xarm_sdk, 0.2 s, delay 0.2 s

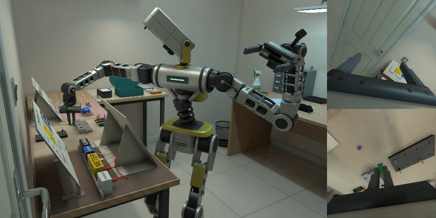R 271 -588 94, -12 -15 -98, 67 -75 3, 12. L 339 406 514, 91 -41 -10, -34 -85 40, 110. Base. Camera 1191 522 581, -84 -46 -28, -49 87 2
right.set_servo_cartesian([271.2, -587.6, 94.0, 178.3, 10.8, 41.4])
right.set_gripper_position(91)
left.set_servo_cartesian([339.1, 405.7, 513.7, 104.7, -65.7, 52.2])
left.set_gripper_position(850)
base.move(0.0, 0.0, 0.0)

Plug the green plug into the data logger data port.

right.set_servo_cartesian([237.4, -637.8, 161.7, 170.9, 4.3, 26.4])
right.set_gripper_position(0)
left.set_servo_cartesian([338.9, 405.5, 513.8, 104.7, -65.7, 52.1])
